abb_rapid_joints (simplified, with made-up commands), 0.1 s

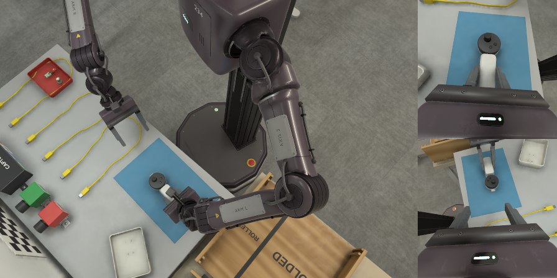R joints 80 33 -109 103 -33 6 -121, 405 56 993, -7 64 -77, 99 12 1, 80. L joints 59 73 -107 95 -21 23 -146, 394 271 884, 16 -64 -75, -97 -24 -1, 35. Torso joints 875. Base. Camera 411 540 2033, -19 -31 -93, -86 51 1
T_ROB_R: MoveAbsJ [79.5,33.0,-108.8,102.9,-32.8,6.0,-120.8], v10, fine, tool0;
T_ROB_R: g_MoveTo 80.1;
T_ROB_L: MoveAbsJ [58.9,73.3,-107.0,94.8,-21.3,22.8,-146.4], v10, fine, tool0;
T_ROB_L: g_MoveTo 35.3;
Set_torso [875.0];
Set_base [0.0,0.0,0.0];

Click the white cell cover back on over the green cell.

T_ROB_R: MoveAbsJ [79.7,33.3,-108.7,103.6,-32.8,5.6,-120.6], v30, fine, tool0;
T_ROB_L: MoveAbsJ [59.5,74.3,-106.8,96.4,-22.3,21.3,-146.2], v80, fine, tool0;
T_ROB_L: g_MoveTo 0.7;
Set_base [0.1,-0.1,0.0];
